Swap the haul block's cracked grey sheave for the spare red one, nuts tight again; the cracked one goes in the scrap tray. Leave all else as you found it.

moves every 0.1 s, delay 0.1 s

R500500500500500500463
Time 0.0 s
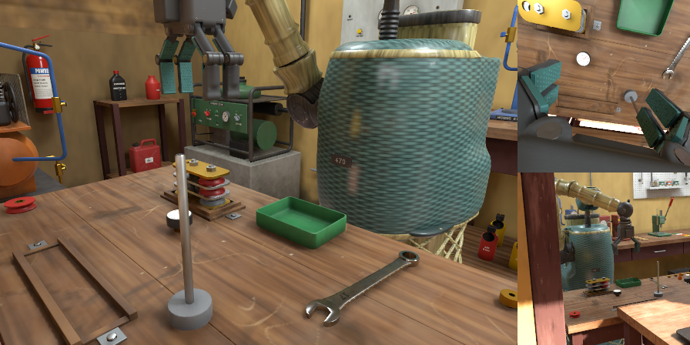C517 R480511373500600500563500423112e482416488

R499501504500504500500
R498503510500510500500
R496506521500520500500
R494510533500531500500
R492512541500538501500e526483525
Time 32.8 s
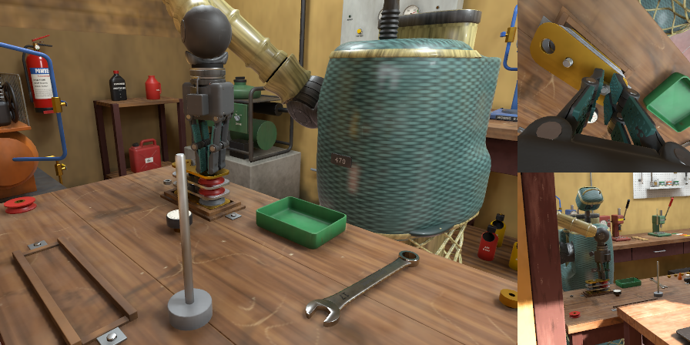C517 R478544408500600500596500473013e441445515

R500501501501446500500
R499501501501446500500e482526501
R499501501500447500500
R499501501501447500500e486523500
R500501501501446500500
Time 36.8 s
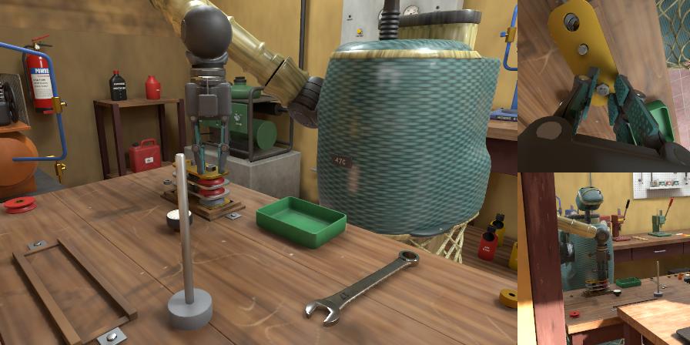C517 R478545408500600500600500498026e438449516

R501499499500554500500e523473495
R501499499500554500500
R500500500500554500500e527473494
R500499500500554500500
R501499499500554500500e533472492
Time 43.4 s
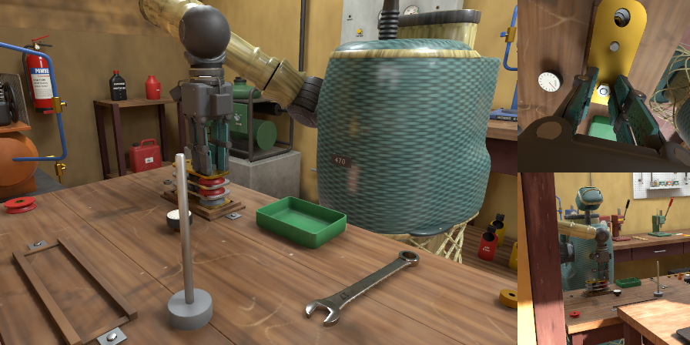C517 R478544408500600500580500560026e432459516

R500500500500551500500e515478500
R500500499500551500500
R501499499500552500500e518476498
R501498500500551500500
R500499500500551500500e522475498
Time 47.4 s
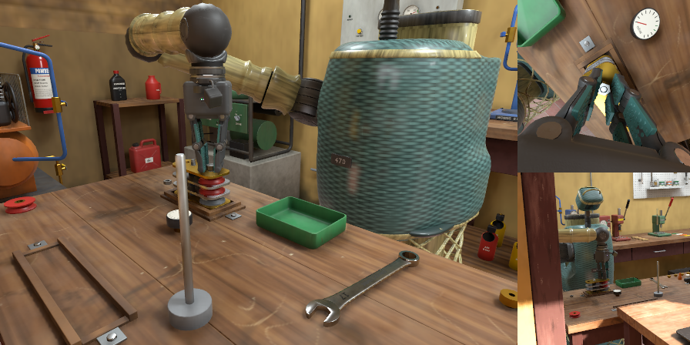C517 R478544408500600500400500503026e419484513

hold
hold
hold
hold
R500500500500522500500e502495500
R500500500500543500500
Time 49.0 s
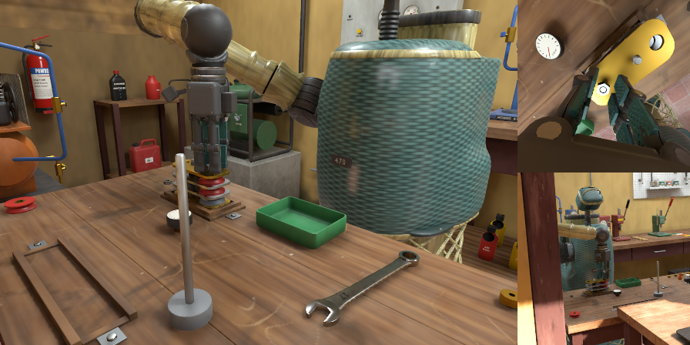C517 R479544408500600500531500595026e427466515

R500499500500550500500e512480501
R501499500500551500500
R501499500500551500500e514479500
R501499499500551500500
R500500499500551501500e516477498
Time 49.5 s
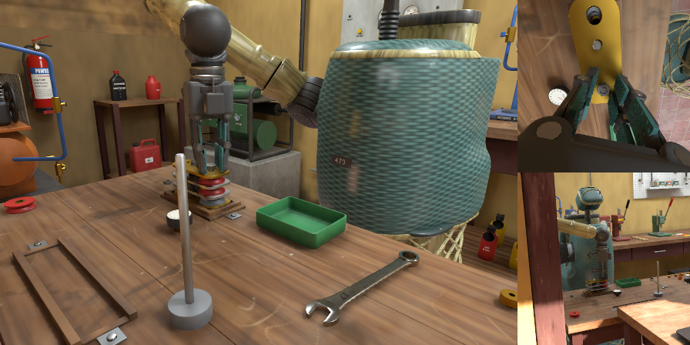C517 R478544408500600500596500529026e434455516

R500499500500550501500
R500499500500550500500e518477499
R501499500500551500500
R500500499500551500500e522475497
R501499499500547500500
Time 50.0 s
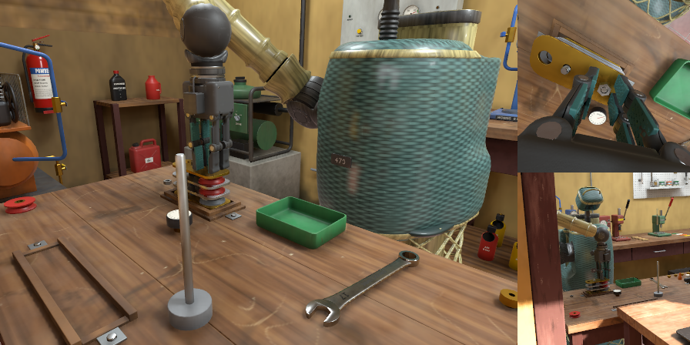C517 R478544408500600500572500431026e447439514

R500499500500529500500e514486498
hold
R499501500500501500500
R500501500500500500474
hold
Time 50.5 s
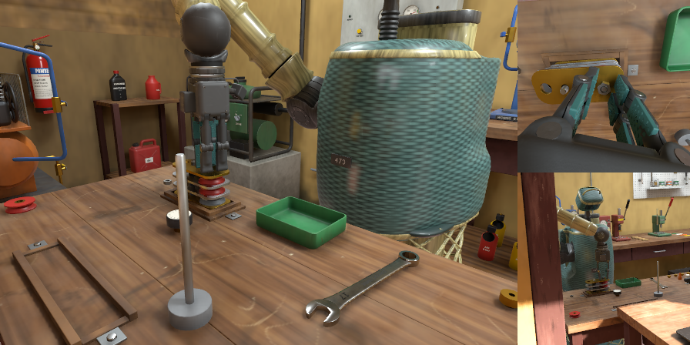C517 R478544408500600500543500410026e451435514

hold
hold
R500499500500496500500
R500499500500479500500
R500499500500460500500e479521504
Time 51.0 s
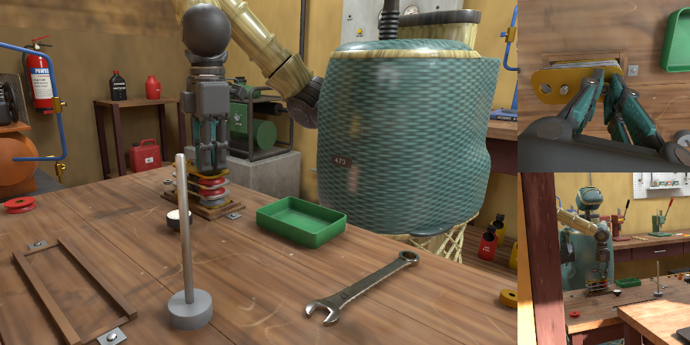C517 R479544408500600500549500413012e449437514

R500500500500451500500
R500500500500450500500e477527504
R500500501500450500500
R500500501500450500500e480525503
R500500501500450500500
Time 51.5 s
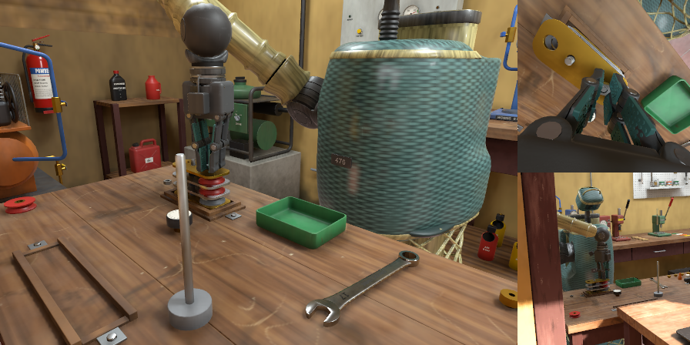C517 R478544408500600500599500486012e437451516

R500500500500450500500e484523501
R500500501500450500500
R500500501500450500500e486523500
R500500501501450500500
R500500501501449500500e488521498
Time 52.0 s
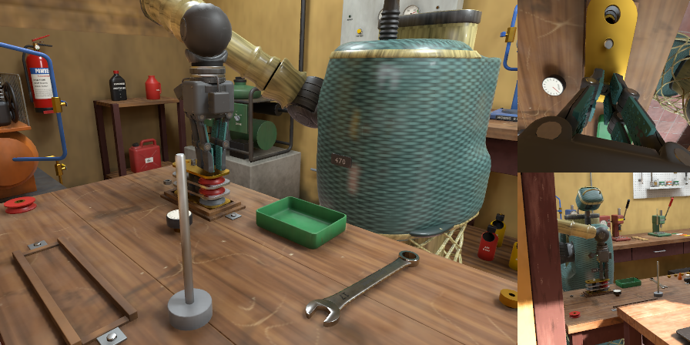C517 R478544408500600500575500566012e431461516

R500500501500449500500
R500500501500450500500e490520498
R500500501501450500500
R500500501501450500500e491519497
R500500501500450500500
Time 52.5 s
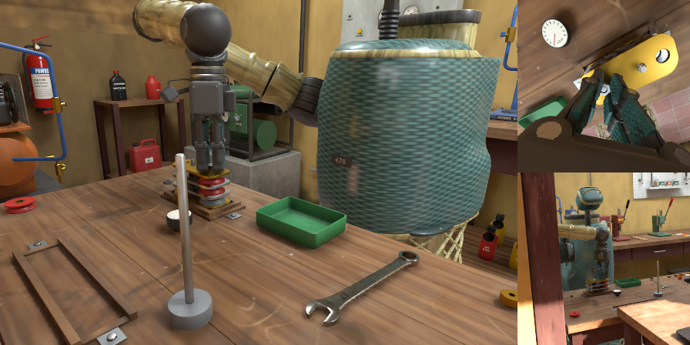C517 R478544408500600500489500599012e425471515

R500500501501450500500e493517497
R500500501501450500500
R500500501501450500500e493517497
R500500501500449500500
R500500501501452500500e494515497
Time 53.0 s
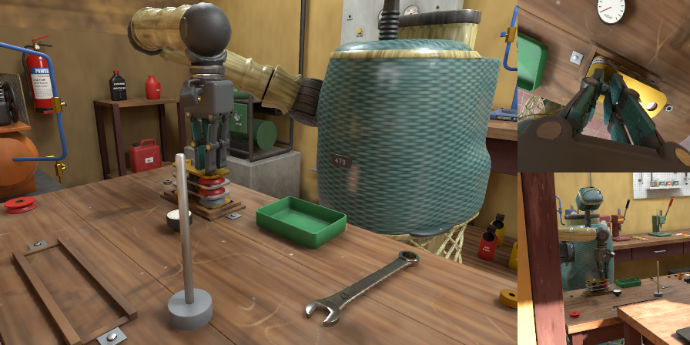C517 R478543408500600500413500549012e421481514

R500498501501469500500
R500495501500487500500
R501495501500496501500
hold
hold
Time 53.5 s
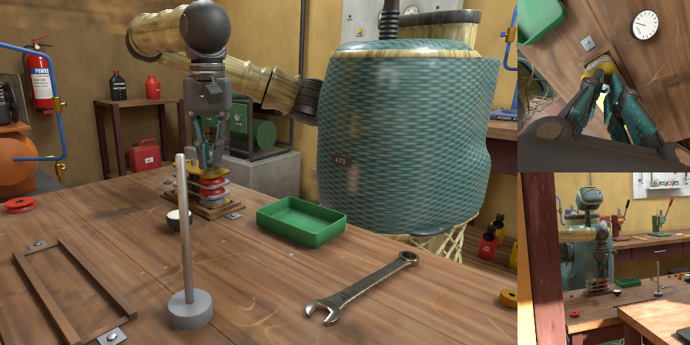C517 R478542408500600499400500502012e419485514

R500496500
R499492500500502500500
R495489499500507500500
R487488496500513500500
R470492490500523500500e501498505
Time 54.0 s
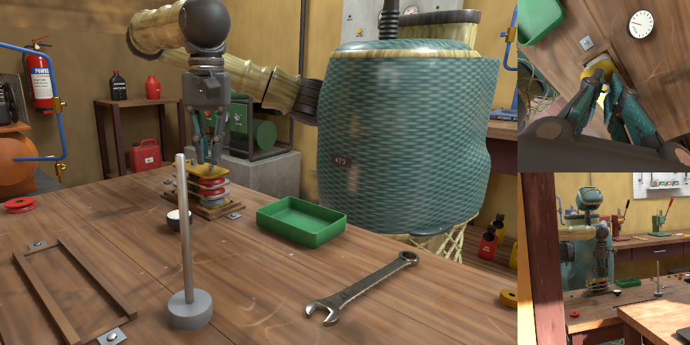C517 R477539408499600500400499506012e420483514

R456498486500532500500e499502506
R449506485500535500500e499503505
R453512486500536501500e499503502
R469529491500536501500e497507500
R486545496500535501500e496511498
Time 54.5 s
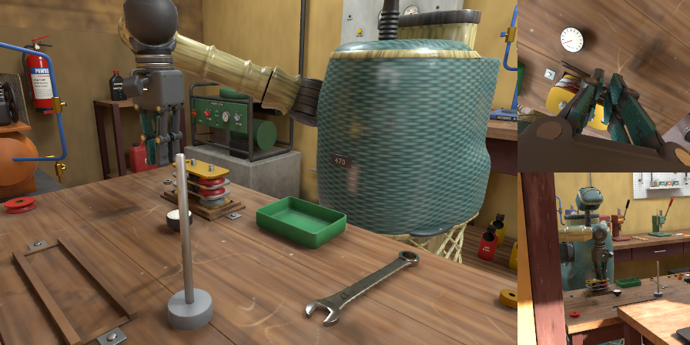C517 R453541401500600500424500565012e419484516

R496550499500533501500e496512497
R500545500499528501500e496512497
R502531500499517501500e497509498
R502518500500507500500
R501507500500502500500
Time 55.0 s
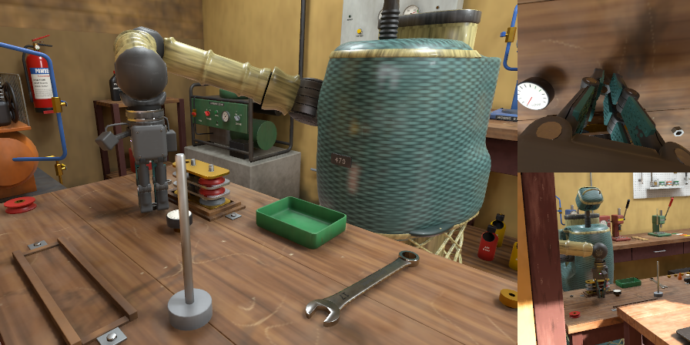C517 R451562400500600500461500592012e418489515

hold
hold
R500501500500500500522
hold
hold
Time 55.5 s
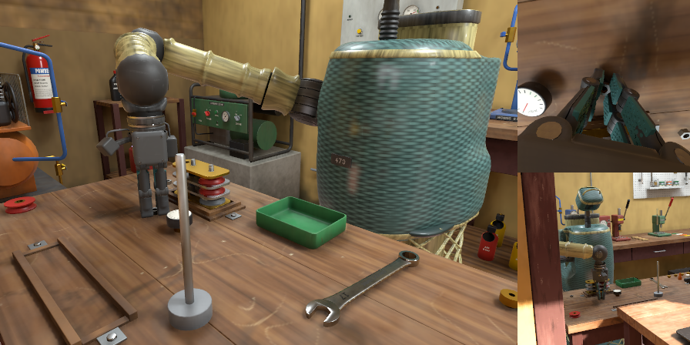C517 R452564401500600500463500593012e418490515

hold
hold
hold
R500498499500502500500
R500491499500507500500
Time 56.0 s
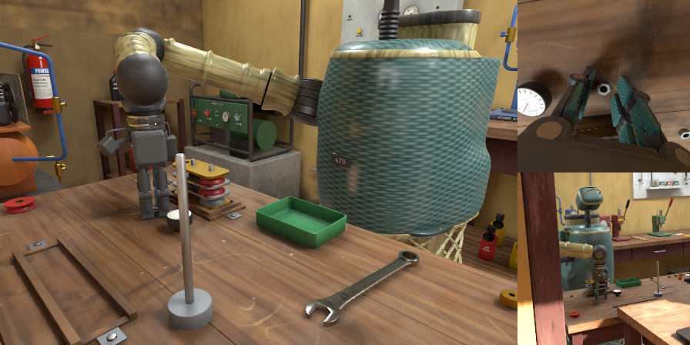C517 R451564401500600500463500593034e418490515

R501476500500515500500
R501461500500524501500e507479503
R503454501500530501540e509475504
R506453503501532500540e511472505
R516461509500532499539e511474508
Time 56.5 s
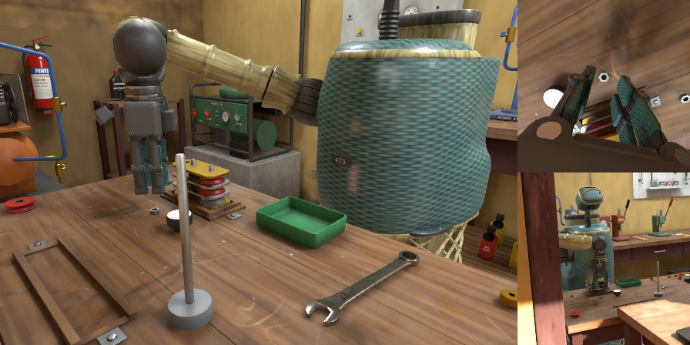C517 R452549401499600500497500600036e421481517

R530476518500533500500e511476511
R538490524500533500500e510479514
R540497525500532500500e510481513
R533503520500527499500e508486509
R520510512501519499500e503494504
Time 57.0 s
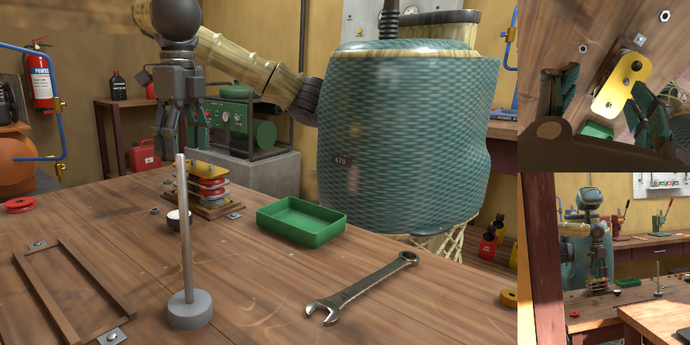C517 R467537410499600499556501583075e426468523

R508511505501510499500
R502506501
R501501501500501500500
hold
hold
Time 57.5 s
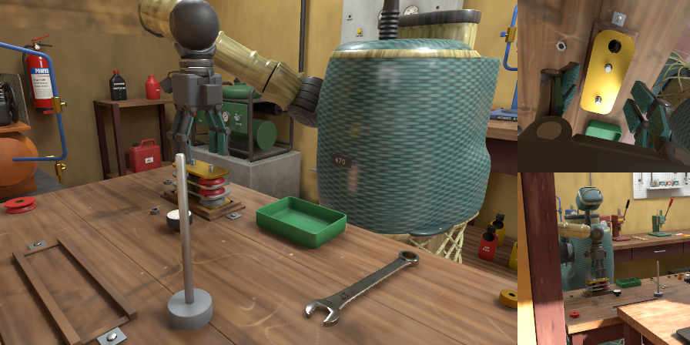C517 R473541414500600500571500571075e427466524

R500508499
R500518500500499500500
R500529500
R500534500e492515493
R500528499
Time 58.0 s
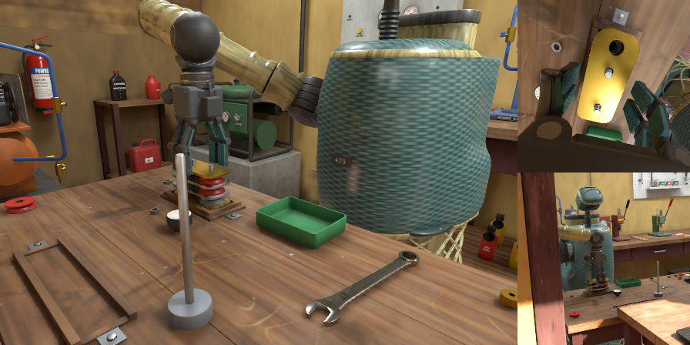C517 R473548414500600500570500572075e426468523

R500518500
R501508501
R501502500
hold
R500500499500500500470
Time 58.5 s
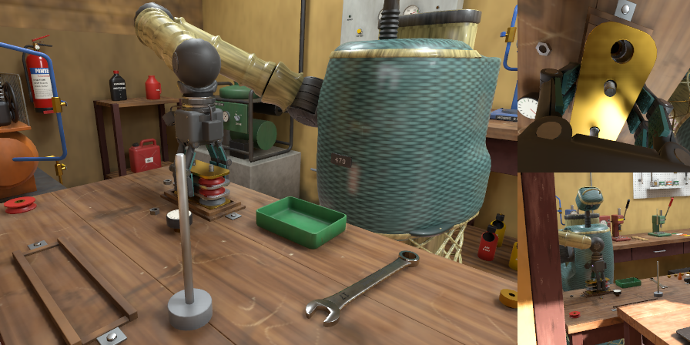C517 R473557414500600500570500572075e424472521

hold
R500499500
hold
hold
hold
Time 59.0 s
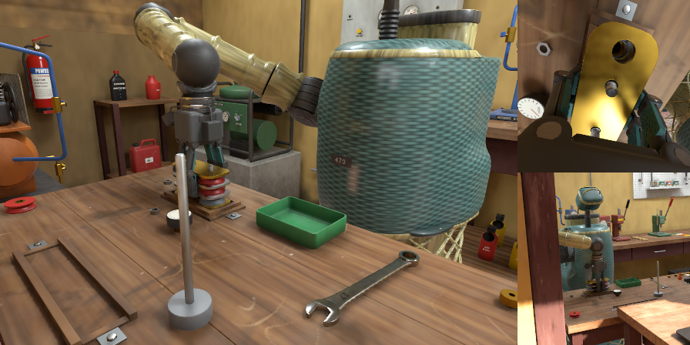C517 R473557414500600500570500572057e424472521

R500493500
R500485500
R501478500e504493505
R501475500e504493505
R500473500e504492505
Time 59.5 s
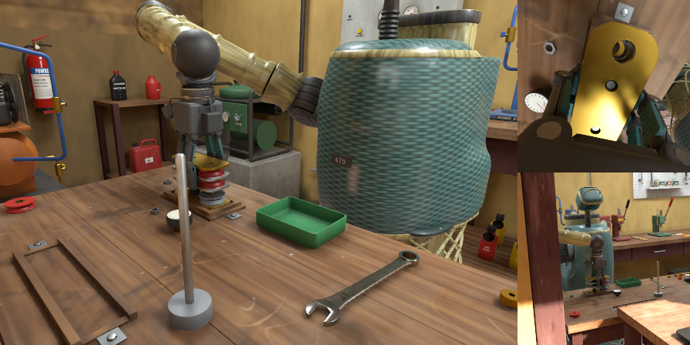C517 R473552414500600500570500572057e425470522

R500473500
R500478500
R501483500
R501490500
hold
